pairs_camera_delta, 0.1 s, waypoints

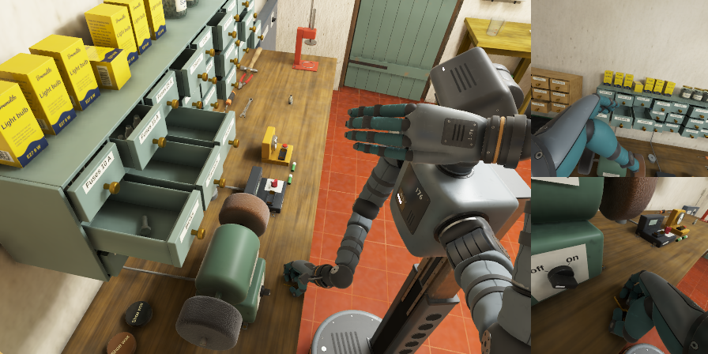R 72 344 1117, -42 75 51, -36 -66 66, 11, tips 17 28 106, 18 65 108, 7 43 74, -10 41 66, -21 39 60. L 184 -82 543, -38 -11 92, 91 11 39, 96, tips 15 12 123, 21 -106 124, 4 -106 125, -13 -107 122, -28 -104 102. Camera 1868, 3 -72 -70

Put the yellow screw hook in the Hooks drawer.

R: position x=+0 y=+1 z=+1 rotation rx=+0.1 ry=-0.3 rz=-0.3 grip=-1 thumb thumb_x=+0 thumb_y=+2 thumb_z=+0 index index_x=+0 index_y=-2 index_z=+0 middle middle_x=+0 middle_y=+0 middle_z=+0 little little_x=-1 little_y=+0 little_z=+0 | L: position x=-1 y=+1 z=-1
